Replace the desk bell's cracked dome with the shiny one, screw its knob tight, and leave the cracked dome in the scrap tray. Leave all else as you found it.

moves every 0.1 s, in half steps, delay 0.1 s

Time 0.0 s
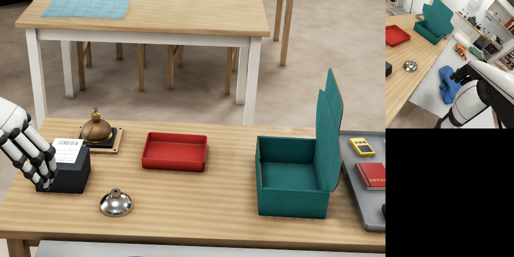C530 R416656484501600500600499492136t521485675i530648677m506649678r482650673l460647646e286595517

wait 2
Ri501500500m501500500r500485502l500497502
Ri503500500m502500500r501441491l502469509
Ri503500500m503500500r502417458l509424494
Rr503431425l510415454
Rr502470436l506447436
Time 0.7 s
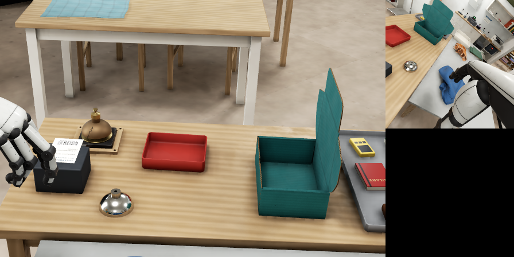C530 R416656484501600500600499492136t521485675i533648677m508649678r484572645l466586649e286595517

Rl501486452
Rr501500492l500500482
Rr501500497l501500496
Rl501500497 B501503500
B504512500
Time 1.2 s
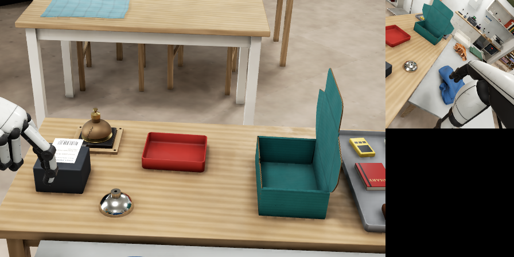C530 R416656484501600500600499492136t521484675i533648677m509649678r486557595l470554589e286595517

Rl501501498 B508525500
R501500504l501501498 B512537500
B516547500
B518553500
Rl500501499 B519557500
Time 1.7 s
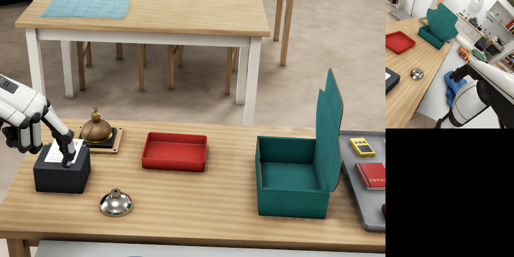C530 R423656502501600500600499492136t521484675i533648677m509649678r486557594l470555586e292595532

B520559500
B520558500
B518554500
B516547500
B513540500
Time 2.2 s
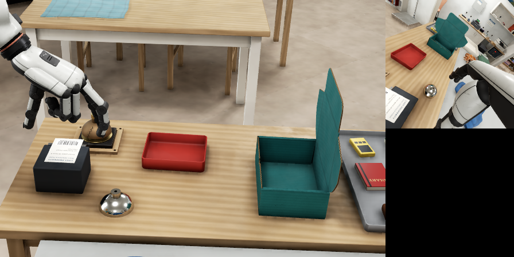C530 R435656530501600499600499492136t521484675i533648677m509649678r486557594l470556585e304595562

B510530500
Ri501500500 B506518500
hold
hold
hold
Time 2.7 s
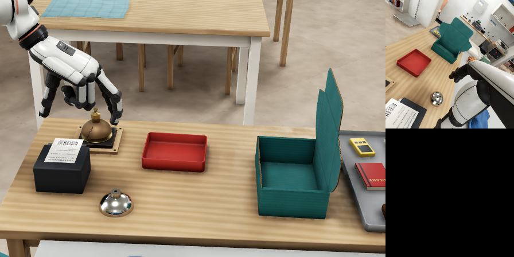C530 R441656543501600499600499492136t521484675i534648677m509649678r486557594l470556585e310595576

hold
hold
hold
hold
R498502517500508500500t500504501i500493501m500496500
R498506535500516500500t500509501i500488501m500491500
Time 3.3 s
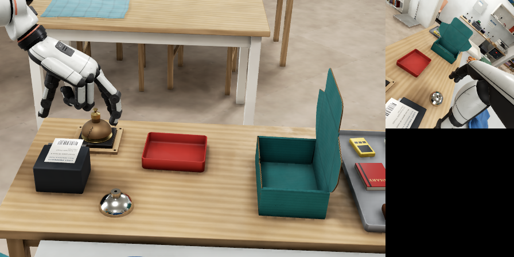C530 R441656543501600500600499492136t521484675i534648677m509649678r486557594l470556585e310595575

R498510551498526501500t500511501i500486500m500488500
R497512559498532501500t500513500i500489500m500488500
R498512564500538500500t500512500i500488500m500488500
R499512558500540500500t500512500i500487500m500488500
R500510557500542500500t500513500i500488500m500488500
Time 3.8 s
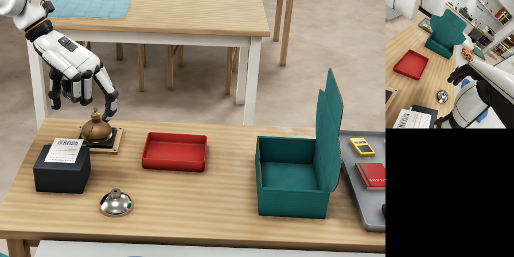C530 R440659556500600499594500467108t522501677i534629678m509633678r486557594l470556585e305596573

R499510558500546500500t500512500i500488500m500488500
R499512565498556501500t500511500i500488500m500488500
R498516574500564503500t500510500i500488500m500488500
R500518582501570502500t500510500i500488500m500488500
R499518584501572502500t500509500i500488500m500488500
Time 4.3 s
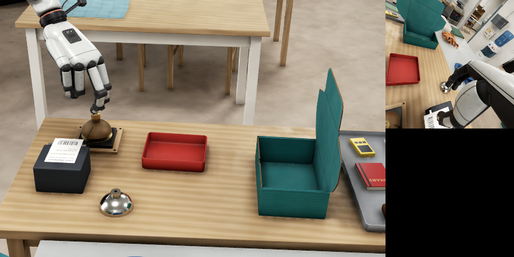C530 R440662574501600499567499426070t522519677i534608678m509613678r486557594l470556585e314594568

R498520589501576504500t500509500i500494500m500488500
R499520594501574504500t500510500i500495500m500489500
R499522594501568504500t500510500i500496500m500495500
R498524589503558503500t500502499m500498499
R497530562504542505500t501516496i499490498m500491497r500500497l500500498
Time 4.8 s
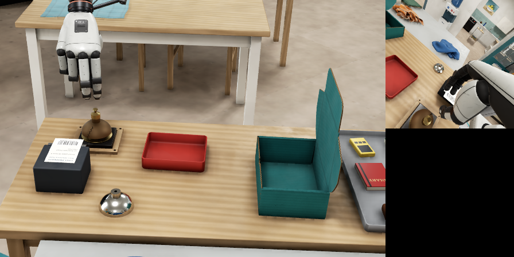C530 R440666596502600499511498401042t522533677i534596678m509596678r486557594l470556585e342597582

R497534534504526505500t500502500i500499500m500499500r499500500l500499500
R499524511t500509499i499496499m500497499r500500499l500500499
R498508501504504502500t499495502i500505501m500504502r500500501l500500501
hold
hold
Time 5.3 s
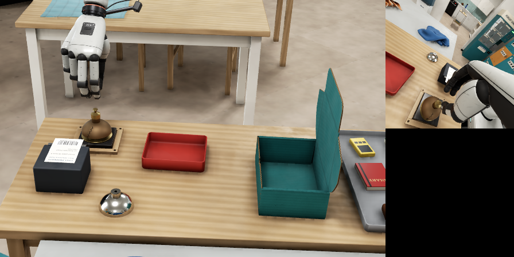C530 R440673608500600499482499402026t522543675i533590677m509592677r486557593l470555584e352601589

hold
hold
hold
R496498495
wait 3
R499510498500520500500
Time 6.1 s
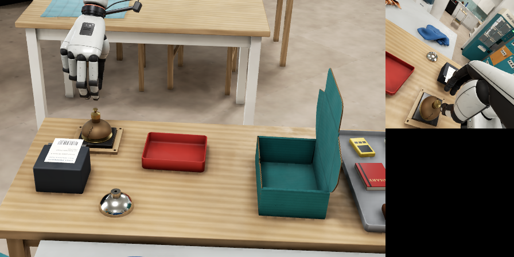C530 R440673608500600500482500402034t521539676i533594678m509594678r486557593l469555585e352601589

R497524497500542500500
R499530498498554501500
R499524498500556500500
R499522498500558500500
R496522498500558500500
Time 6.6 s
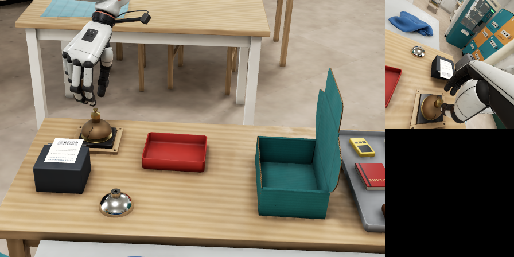C530 R439678608500600500453500412034t521539676i533594678m509594678r486557593l469555585e361605591

R499520498500558500500
R499520498501558502500
R497520497501556502500
R496520498500556500500
R496520498502556499500
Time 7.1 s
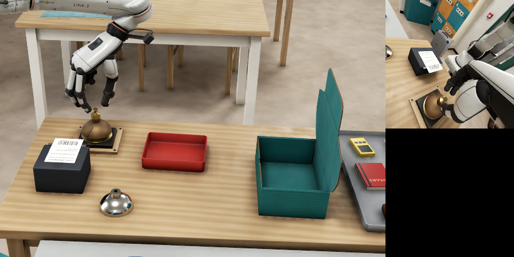C530 R439685608500600499411499455034t521539676i533594678m509594678r486557593l469555585e371611590

R497522497503558500500
R497524497503552500500
R499522498502542499500
R499512498502526499500
R497502497
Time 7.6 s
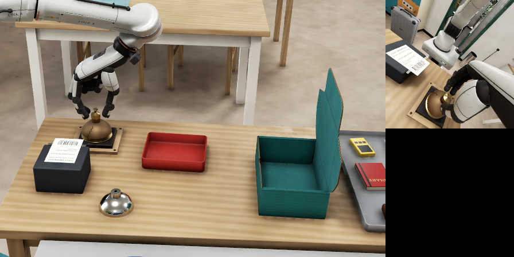C530 R439691608499600499400499503034t521539676i533594678m509594678r486557593l469555585e375613585

hold
hold
R497498497502496499500t500503500i500497500m500497500
Rt500506500i500495500m500495500
R497498497500496500500i500495500m500494500
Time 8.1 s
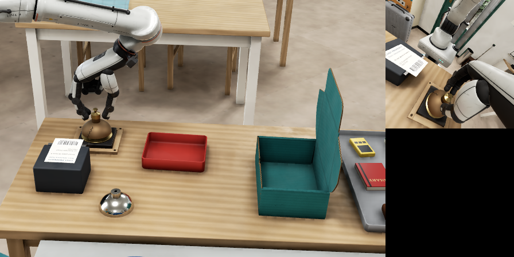C530 R439692608500600500400500506033t521539677i533593678m509593678r486557593l469555585e375612585

R497498497500496500500t500504500i500495500m500494500
R497500497500496500500t500504500i500495500m500494500
R497498497500496500500t500499500i500495500m500494500
R497498497500496500500i500495500m500500499
R497500497500492500500i500494500
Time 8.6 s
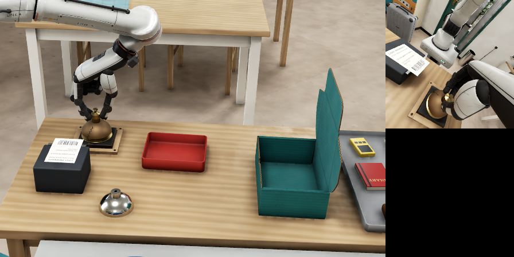C530 R439692607499600500400499503020t521544677i533585678m509586679r486557593l469555585e375612585

R497500497500474500500t500505499i500498499m500496498
R499498498500452500500t501513497i499495498m500491498r500501497l501501497
R500498500500428497500t502520494i498493496m500488496r500500496l501501496
R499498498500406497500t501523493i498490496m500488495r500500496
R497498497500396500500r500500496l501501496
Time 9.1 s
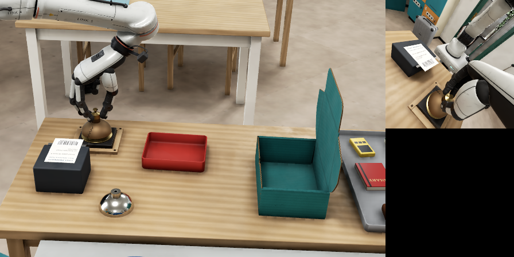C530 R439692607500600501405500468016t523546676i533582678m509584678r486557591l470556582e373612589

R499498498498394501500r500500496
R497496497497396500500i498491497r500501496l501501497
R497496497499396498500t499522493r500501496l500501497
R497498497499396498500
R497498497500394497500i499492497r499501496l500501497
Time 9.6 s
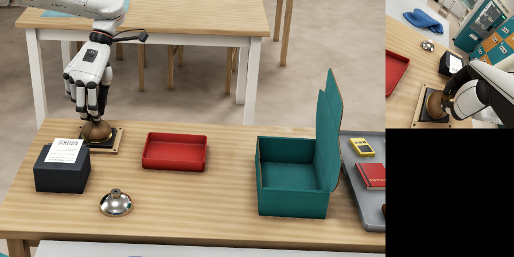C530 R439692607499600500474500403015t523545677i533581677m509583678r486558585l470558577e357603591

R497498497500396497500
R499498496502396499500r499501497l500501497
R497498497502398499500
R496498495500402497500t498523493r500502498
R496498495502408496500
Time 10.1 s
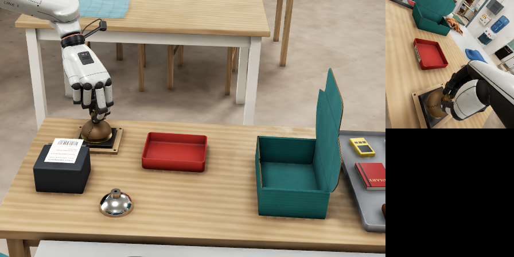C530 R440692608499600500566501425015t523545677i534581677m509583678r486559580l469559573e332595577

R498498494503416497500
R498498494504428499500
R499498496503438497500
R499498496503448497500
R499498496502456499500
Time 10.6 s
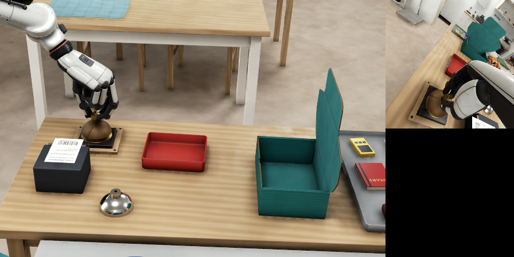C530 R439692608499600499600501491015t523546677i534581677m509583678r486560579l469560572e317594568

R501498494503460500500
R501498494504462499500t497522493r499501500
R501498494504464499500
R501498494502466499500
R502498496502466499500
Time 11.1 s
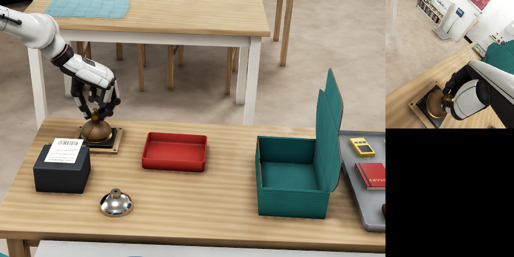C530 R439692608500600500596500529015t523546677i534582677m509583678r485561579l469560572e315594569

R502498496503464500500
R502498496503460500500t496522493i498492498
R502498496503456500500
R502498496503450500500
R502498496503446500500
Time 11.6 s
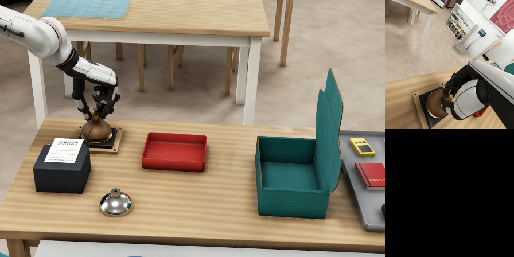C530 R439692608500600499579500561015t522546677i534582678m509583678r485561580l469560572e319594570

R503496497503438500500
R503498497503430500500
R503498497501424502500
R502496496501418502500
R503496497503412503500
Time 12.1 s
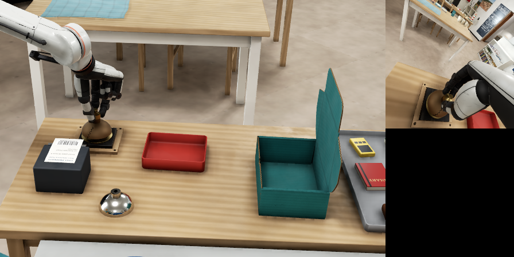C530 R439692608501600499528500596015t521546677i534582678m509584678r485561580l469560572e336595571

R503498497503408503500
R502498499501418504500
R502498499500430503500
R500496500500454503500
R500496500500480503500
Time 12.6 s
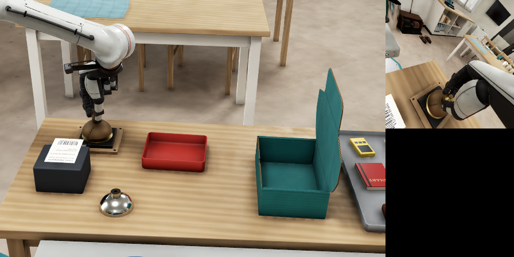C530 R439692607501600500453500588015t521546676i534582678m509584678r485561580l469560572e359602573

Rm499487494
hold
hold
R500498500500502500500t499511497i499496499m500494498
R500498500500504500500t501500500i500500501m501500500
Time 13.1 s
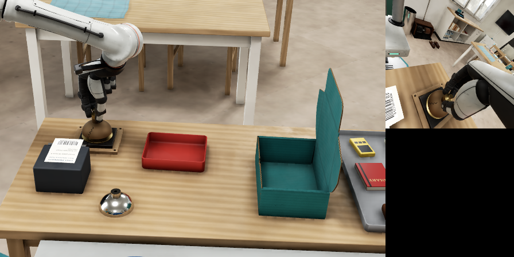C530 R439692607500600500445500584015t521546676i534582678m509584678r485561580l469559572e362603574

R500496500500504500500t500499500i500501500m500501500
R500498500500508500500t500499500i500501500m500501500
R499498498500526500500t499499499i500502499m499502499
R497498497500548500500t499498500i500502500m500503500
R497498497499570498500t500494500i499510499m500507500r500500504l501498504
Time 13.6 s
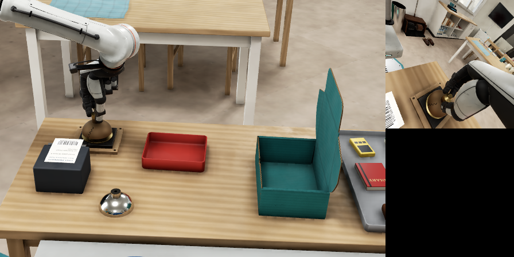C530 R439692608499600500458500591021t521543676i534585678m509587678r485561580l469559572e360602573

R499496498499586498500t500495500r500499506l500498504
R497496500500592497500t500498500r501495507l501497508
R496498498500590497500t500501500i500501500r500498507l500499505
R496498498499582496500r500501505l500500504
R496496498499576496500r500501505l501500502
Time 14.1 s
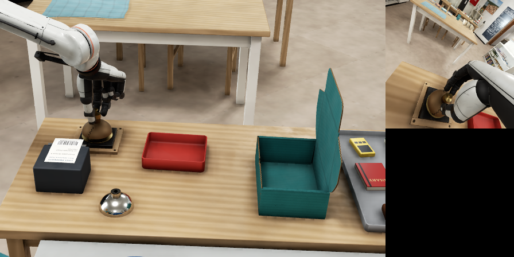C530 R439692607498600500536501593033t521539677i533594678m509593678r486557589l469556580e339595571

R497496497499568496500l501500502
R499498498499560496500l501500502
R497498500499554496500r500499502l500500502
R497498500500548497500r500499501
R500498500499544498500l501499501
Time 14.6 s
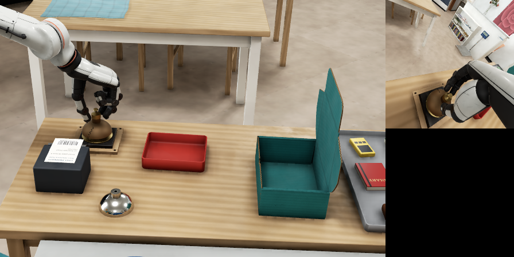C530 R439692607499600500582500558032t521540677i533593678m509593678r486557594l469556584e320594571

R500500500497540500500l501499501
R497500500499536498500
R499498498499534498500
R499498498499534498500
R499500498497536500500
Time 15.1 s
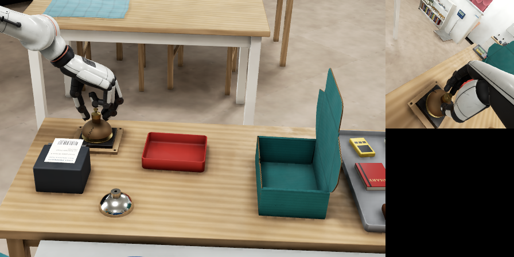C530 R439691608500600501597500525032t521540677i533593678m509593678r486557594l470555585e315594569

R499500498497540500500
R499498498497542500500
R499500498497548500500
R500500497497556500500
R502500499497568500500
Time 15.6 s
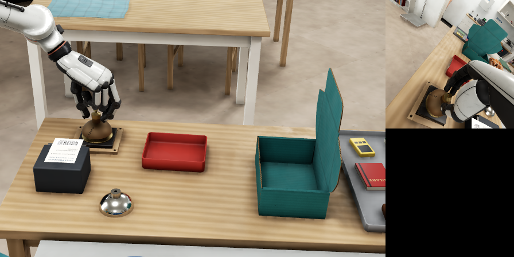C530 R439692607500600501599500483032t521540677i533593678m509593678r486557594l470555585e316594568

R502498499497580500500
R500500500496590501500
R499500498497596503500
R499502498497602503500
R499502498497604503500
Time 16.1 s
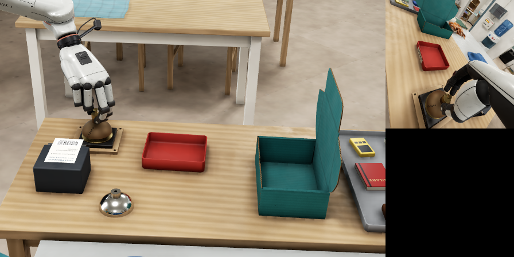C530 R440691607502600501555500417032t521540677i533593678m509593678r486557594l470555585e331595576

R500502500498604504500
R497502500498606504500
R497502500500606503500
R497504500501604504500
R499502498501604504500
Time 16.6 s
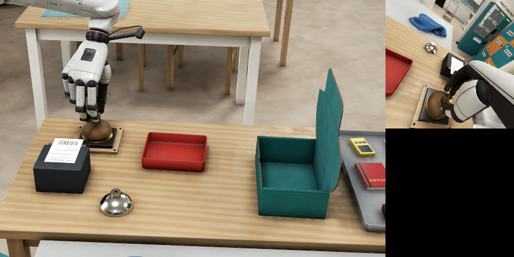C530 R440691607502600499461500408032t521540677i533593678m509593678r486557594l470555585e357603591

R497502500503604503500
R497500500501606502500
R497500500501602502500
R497500500503590503500
R496498498504570502500
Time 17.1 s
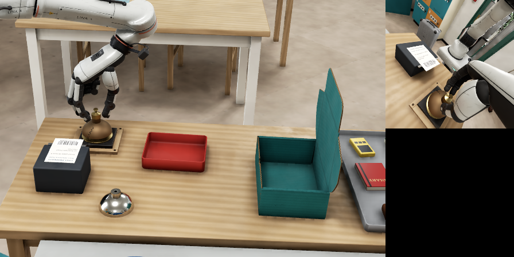C530 R439692607501600498404500472032t521540677i533593678m509593678r486557594l470555585e373612589

R497498500504542499500
R497496500504516499500
hold
R499498498
Rt500501500i500501501m500499500
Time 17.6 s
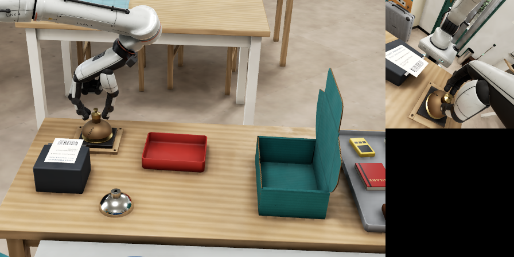C530 R439692607500600500400500506032t521540677i533593678m509593678r486557594l470555585e374612585

Rt500505500i500496501m500494500
R497498497500498500500i500495500
R497498497500496500500t500505500i500493500m500494500
R499498498500496500500t501500500i500493500m500494500
R499498498500496500500t500499500i500494500m500494500
R499498498500496500500i500493499m499499499
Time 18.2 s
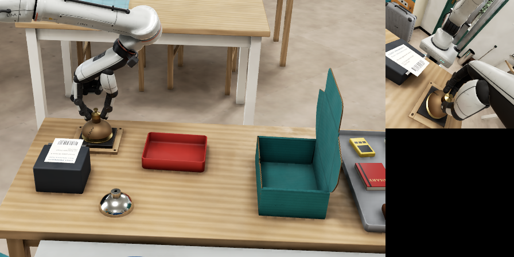C530 R439692607500600500400500504021t521544677i533586679m509586679r486557594l470555585e375612585

R499500496500496500500i500496500
R500500497500496500500t501506499i500497499m499495498r500500499l500500499
R499498498500482500500t501511498i499495498m500492498r500500496l500500497
R499498498502462499500t501513496i499494497m500491497l501501496
R497498500502438499500r500500496l501501496
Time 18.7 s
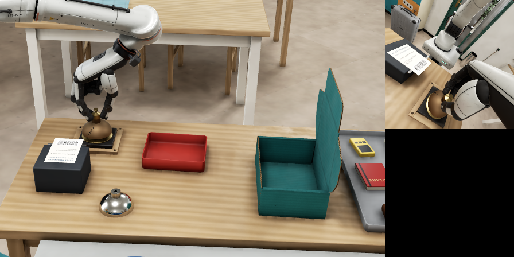C530 R439692607499600500400499496017t522545677i534582678m509584678r486557592l470555583e375613586

R497498500500412500500r500500496l501501496
R499498498499398498500r500500496
R499498498499394498500t499512497r500501496l500501497
R499496498499396498500r500501496l500501497
R499496498499394498500
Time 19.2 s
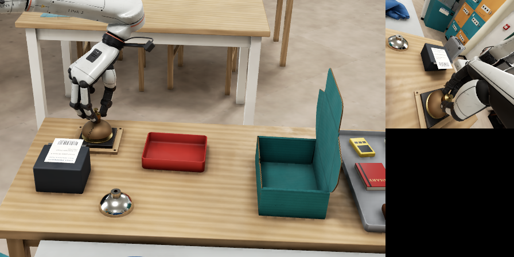C530 R440692607500600501433501426016t523545676i534581678m509583678r486557586l470557577e366608592

R497498497499396498500r499501496l500501497
R497496497499396498500
R496496498499396498500
R496498498500394500500t498513497i499496499m500495498r500502498l500501498
R497498497502396499500
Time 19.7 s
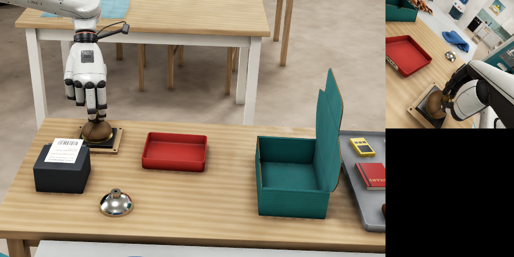C530 R440692607499600500525500403016t523544677i534581677m509582678r486558581l469559574e344598585

R495498497503398497500
R495498497503404497500r499502499
R495498497502414499500
R496498495503424497500
R495500494503434497500
